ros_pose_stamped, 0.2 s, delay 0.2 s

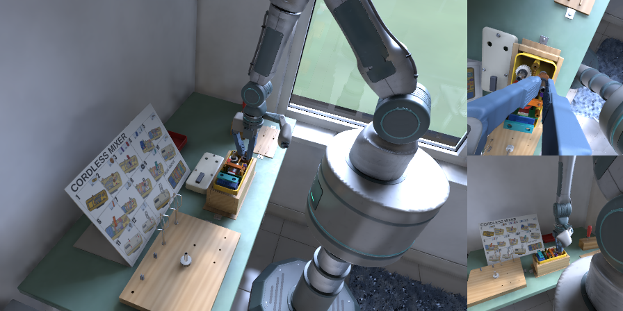R 400 -97 919, -2 1 -100, -99 13 2, 10. Base. Camera 351 767 1661, 8 -75 -66, -97 -20 10
pose: {position: {x: 0.3998, y: -0.0971, z: 0.9190}, orientation: {x: 0.660, y: -0.751, z: -0.010, w: 0.005}}
gripper: {position: 0.0096}
base: {forward: 0.0000, left: 0.0000, turn_left: 0.000}

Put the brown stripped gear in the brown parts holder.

pose: {position: {x: 0.4002, y: -0.0977, z: 0.9468}, orientation: {x: 0.660, y: -0.751, z: -0.010, w: 0.006}}
gripper: {position: 0.0069}
base: {forward: 0.0001, left: -0.0001, turn_left: 0.000}
